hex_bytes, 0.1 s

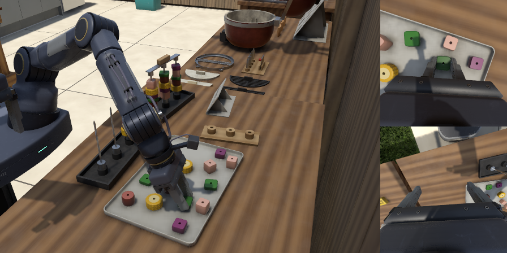R -375 375 540, 0 100 0, 48 0 88, 110. L -15 606 626, 41 91 -9, -22 0 -97, 33. Base. Camera 627, 0 54 84, 100 0 0

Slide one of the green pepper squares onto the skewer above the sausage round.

8008008008008008000008257DC758800800800B71800800800
